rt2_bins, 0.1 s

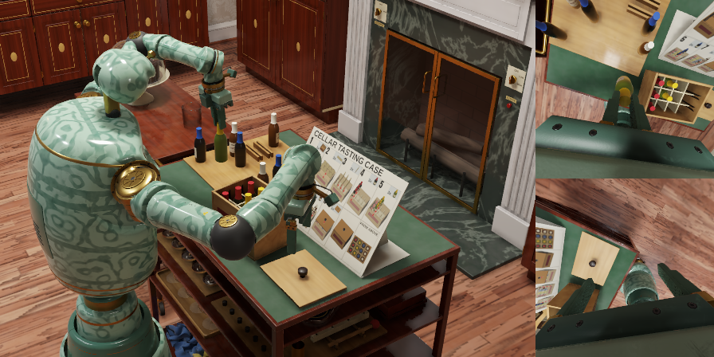R 420 -382 1040, 0 0 -100, -72 -70 0, 110. L 452 196 1079, 12 3 -99, 22 -97 0, 18. Base. Camera -286 -1653 2072, 38 77 -51, 90 -44 0

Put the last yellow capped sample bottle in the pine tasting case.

0 128 128 128 128 128 128 0 124 110 129 128 128 128 255 128 128 128
